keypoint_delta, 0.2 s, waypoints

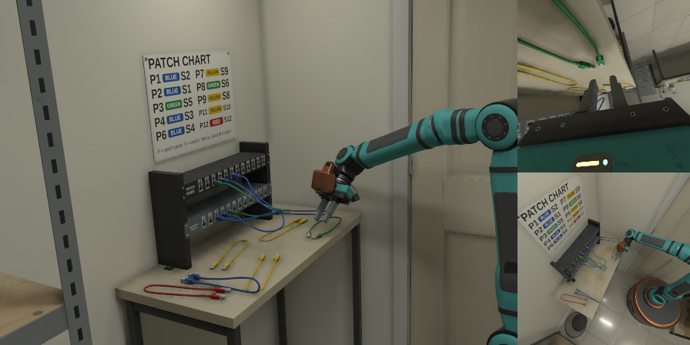R 169 537 1595, -52 69 -50, 69 0 -72, 23. Camera 599, -1 23 97, 100 6 0

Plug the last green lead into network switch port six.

R500504500
